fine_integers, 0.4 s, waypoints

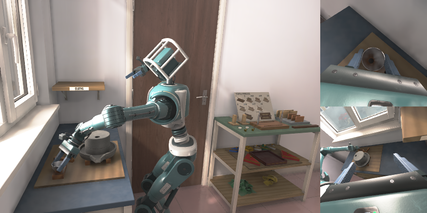R 314 -213 446, 65 61 -46, 61 -77 -16, 110. L 540 415 66, 44 51 -74, 76 -65 0, 58. Base. Camera -10 1323 624, 7 -97 -24, -100 -8 4
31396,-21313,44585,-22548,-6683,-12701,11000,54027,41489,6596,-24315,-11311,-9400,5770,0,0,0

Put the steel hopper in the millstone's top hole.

31395,-21314,44588,-22548,-6683,-12701,11000,54021,41493,7296,-24315,-11315,-9396,4712,-23,10,0
